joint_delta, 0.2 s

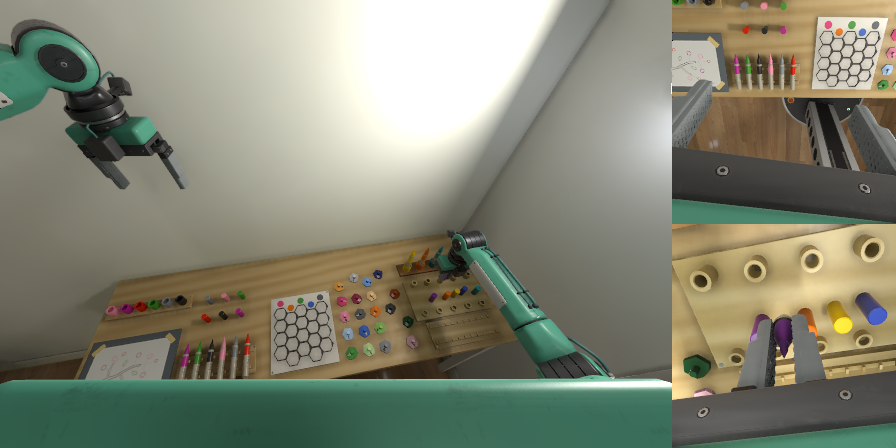R joints 17 33 -20 80 37 -87 1, 553 -402 110, 0 0 -100, 17 -98 0, 14. L joints 119 67 -104 112 105 -97 45, 503 366 599, 0 0 -100, 0 -100 0, 110. Torso joints 922. Base. Head 0 49. Camera 133 0 902, 65 0 -76, 0 -100 0

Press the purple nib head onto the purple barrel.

R561504502420513505449495 L500501500501500500500500 B500500500
